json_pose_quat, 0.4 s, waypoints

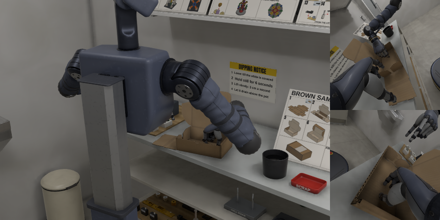R 472 -108 18, 2 1 -100, -3 100 1, 13, tips 14 28 124, 15 67 125, 7 44 74, -10 40 66, -21 39 60. L 450 130 126, 2 -14 -99, -12 98 -15, 61, tips 15 6 124, 15 -97 125, 6 -43 75, -10 -40 66, -21 -39 60. Base. Camera -1136 -872 878, 79 49 -36, 51 -86 -4
{"right": {"position": [0.472, -0.108, 0.018], "rotation": [0.008, -0.017, 1.000, 0.004], "gripper": 0.013, "thumb": [0.014, 0.028, 0.124], "index": [0.015, 0.067, 0.125], "middle": [0.007, 0.044, 0.074], "ring": [-0.010, 0.040, 0.066], "little": [-0.021, 0.039, 0.060]}, "left": {"position": [0.450, 0.130, 0.126], "rotation": [0.004, -0.062, 0.995, -0.073], "gripper": 0.061, "thumb": [0.015, 0.006, 0.124], "index": [0.015, -0.097, 0.125], "middle": [0.006, -0.043, 0.075], "ring": [-0.010, -0.040, 0.066], "little": [-0.021, -0.039, 0.060]}, "base": [0.000, 0.000, 0.000]}

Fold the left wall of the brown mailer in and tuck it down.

{"right": {"position": [0.471, -0.108, 0.000], "rotation": [-0.003, -0.017, 1.000, 0.001], "gripper": 0.011, "thumb": [0.015, 0.033, 0.123], "index": [0.014, 0.072, 0.126], "middle": [0.006, 0.044, 0.074], "little": [-0.021, 0.040, 0.059]}, "left": {"position": [0.465, 0.157, 0.028], "rotation": [0.002, -0.062, 0.997, -0.045], "gripper": 0.034, "thumb": [0.016, -0.014, 0.109], "index": [0.015, -0.081, 0.112], "middle": [0.006, -0.044, 0.074], "ring": [-0.010, -0.040, 0.067]}, "base": [0.000, 0.000, 0.001]}
